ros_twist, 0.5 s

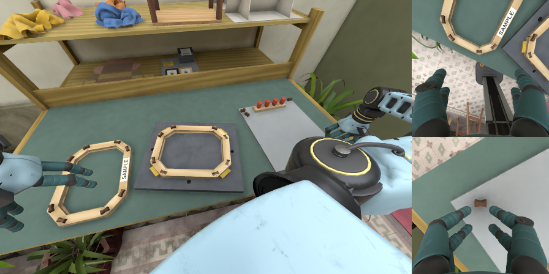R 58 -721 921, 0 0 -100, 78 63 0, 29, tips 19 -23 131, 19 23 131, -19 23 131, -19 -23 131. L 384 145 1105, 0 0 -100, 0 -100 0, 112, tips 19 66 131, 19 -66 131, -19 -66 131, -19 66 131. Base. Head -39 52. Camera 110 -49 1428, 48 -39 -79, -62 -78 0

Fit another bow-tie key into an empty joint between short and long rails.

right_twist: {linear: {x: 0.000, y: 0.000, z: -0.051}, angular: {x: 0.00, y: 0.00, z: 0.00}}
right_gripper: {position: 0.030}
right_thumb: {thumb_x: 0.000, thumb_y: 0.000, thumb_z: 0.000}
right_index: {index_x: 0.000, index_y: 0.000, index_z: 0.000}
right_middle: {middle_x: 0.000, middle_y: 0.000, middle_z: 0.000}
right_ring: {ring_x: 0.000, ring_y: 0.000, ring_z: 0.000}
left_twist: {linear: {x: 0.000, y: 0.000, z: 0.000}, angular: {x: 0.00, y: 0.00, z: 0.00}}
left_gripper: {position: 0.112}
left_thumb: {thumb_x: 0.000, thumb_y: 0.000, thumb_z: 0.000}
left_index: {index_x: 0.000, index_y: 0.000, index_z: 0.000}
left_middle: {middle_x: 0.000, middle_y: 0.000, middle_z: 0.000}
left_ring: {ring_x: 0.000, ring_y: 0.000, ring_z: 0.000}
cmd_vel: {linear: {x: 0.000, y: 0.000}, angular: {z: 0.000}}
head: {pan: 0.00, tilt: 0.00}
